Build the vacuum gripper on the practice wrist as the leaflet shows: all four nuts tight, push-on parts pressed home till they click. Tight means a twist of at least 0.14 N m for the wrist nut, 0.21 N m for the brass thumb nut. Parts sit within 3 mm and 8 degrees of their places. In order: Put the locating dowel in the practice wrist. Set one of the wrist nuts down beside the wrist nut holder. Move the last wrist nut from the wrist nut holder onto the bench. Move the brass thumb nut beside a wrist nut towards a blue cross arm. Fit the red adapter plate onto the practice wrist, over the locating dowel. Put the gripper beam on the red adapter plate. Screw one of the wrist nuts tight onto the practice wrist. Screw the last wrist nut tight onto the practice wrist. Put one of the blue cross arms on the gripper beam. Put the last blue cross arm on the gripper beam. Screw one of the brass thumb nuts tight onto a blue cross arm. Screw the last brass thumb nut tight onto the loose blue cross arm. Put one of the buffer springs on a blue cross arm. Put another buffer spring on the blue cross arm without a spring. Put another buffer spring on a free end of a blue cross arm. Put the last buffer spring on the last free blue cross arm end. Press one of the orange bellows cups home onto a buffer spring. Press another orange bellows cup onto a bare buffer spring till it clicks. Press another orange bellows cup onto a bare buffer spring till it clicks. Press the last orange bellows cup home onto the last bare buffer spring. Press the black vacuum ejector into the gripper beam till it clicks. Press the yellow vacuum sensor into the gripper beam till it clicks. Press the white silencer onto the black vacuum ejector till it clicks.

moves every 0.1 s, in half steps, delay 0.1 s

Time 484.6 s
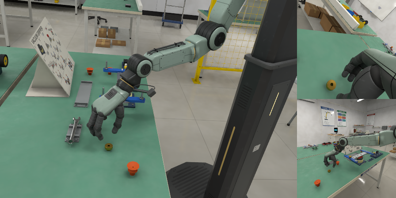C528 R476638446497600498421496439042t520526648i531587650m508586650r487548579e566560518

hold
hold
hold
R508512486
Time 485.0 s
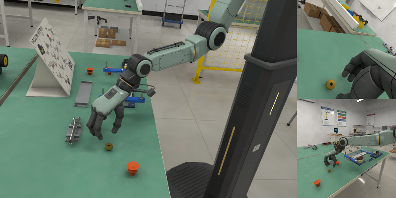C528 R476638446497600498421496439042t520526648i531587650m508586650r487548579e566560518

R514526473
R516532472
R513532478500498500500
R507530489
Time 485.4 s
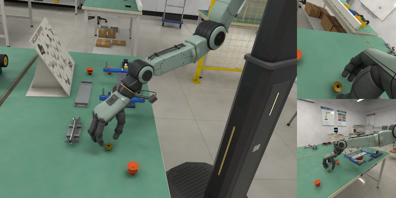C528 R478643441497600498421496439042t520526648i531587650m508586650r487548579e565559515

R501524497
R501516502
hold
hold
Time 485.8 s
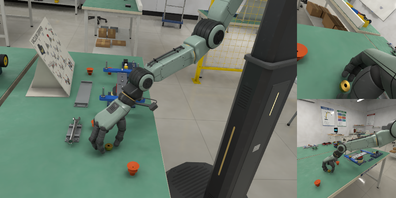C528 R479648440497600497421496439042t520526648i531587650m508586650r487548579e563558513

hold
hold
Rt500502500i500497500m500497500
Rt500504500i500495500m500495500
Rm500495500
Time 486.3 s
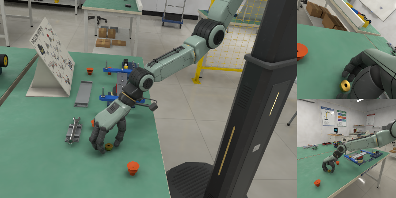C528 R479648440497600497421496439041t520526648i531586650m508586650r487548579e563558513

Rt500503500i500495500m500495500
Rt500503500i500495500m500495500
Rt500503500i500495500m500495500
Rt500503500i500495500m500495500
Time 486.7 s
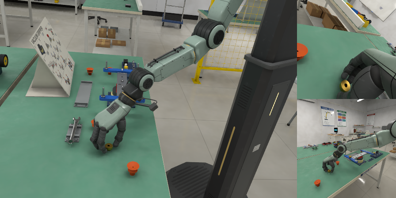C528 R479648440497600497421496439029t520530648i531579650m508578650r487548579e563558513

Rt500503500i500495500m500495500
Rt500503500i500495500m500495500
Rt500504500i500495500m500499500
Rt499499500i500497500m500501500
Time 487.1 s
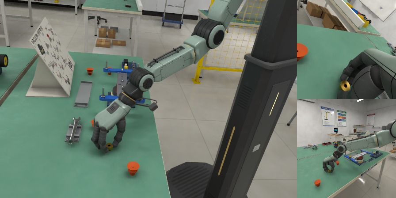C528 R479648440497600497421496439022t520532649i531573650m508574650r487548579e563558513

Rt500507499i499497499m500496498r500500499
Rt501514497i499495498m500492497r500500497
Rr500500496
R500496500t501515496i499493498m499492497
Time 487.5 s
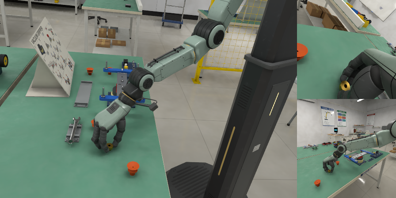C528 R479648440497600497421496439020t520533649i531572650m508573650r487548578e563558513

R500488500r500500497
R500486500r500500497
Rr500500497
Rr500501497
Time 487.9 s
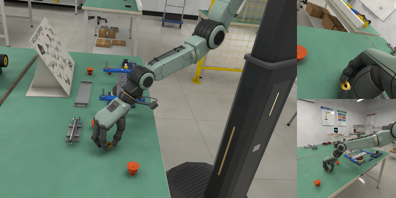C528 R479646440497600497421496439019t520534648i531572650m508573650r487548574e564558513

Rt502516496i498492497m500491497r500501497
R500498500t502518495i498491497m500490497r500501497
Rt502519495i498490497m500490496r500501497
hold
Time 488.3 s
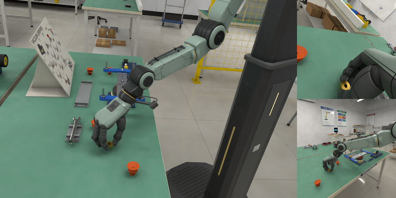C528 R479646440497600497421496439019t520534649i531572650m508573650r487549570e564558513

R501486502500498500500r500501498
R500464504500496500500
R500440512500492500500t502520494i499491497r500502499
R499422522500488500500
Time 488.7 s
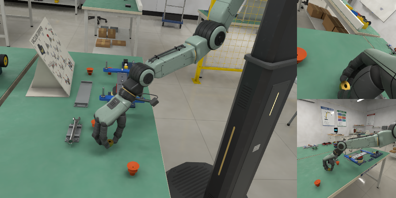C528 R479641441497600497423496437019t520534649i531571650m508573650r487551567e567560516

R500416535500486500500
R500418551500486500500
R499426568499486498500
R498442583501486497500
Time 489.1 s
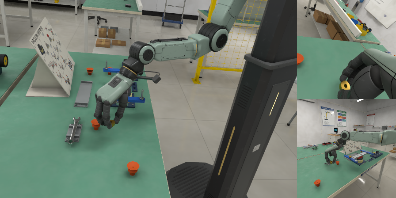C528 R479623450496600497429495429019t520534649i531571650m508573650r487552567e572564524

R499456592501486497500
R499468599502484499500
R499480603502484499500
R499490603501486497500
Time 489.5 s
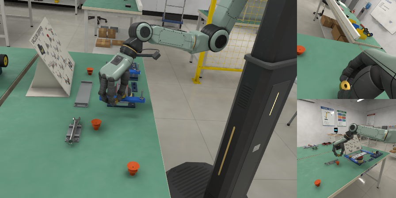C528 R479614470497600497438495422019t520534649i531571650m508573650r487552567e575566533

R499498603501486497500
R498500606500486500500
R498502606500486500500
R500504605502486499500
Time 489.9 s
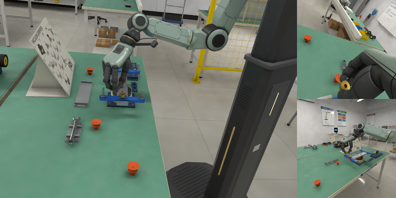C528 R478613490497600496446495416019t520534649i531571650m508573650r487552567e576567538

R500504605502486499500
R498504606502486499500
R498504606502486499500
R498504606501486497500
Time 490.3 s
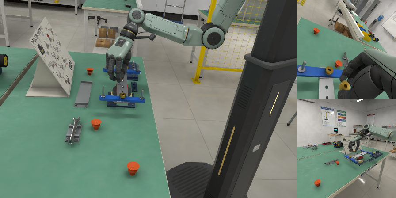C528 R478614513497600496455495411019t520534649i531571650m508573650r487552567e574567544

R499504603501486497500
R500504605502486499500
R498504606502486499500
R498504606502486499500
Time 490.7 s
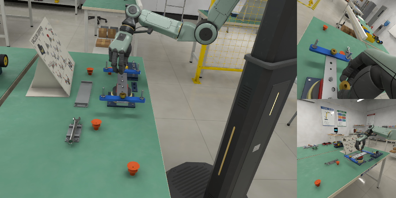C528 R478615539498600495466495406019t520534649i531571650m508573650r487552567e566564554

R498506602502486499500
R498508594502486499500
R500512577502488499500
R500518554502492499500
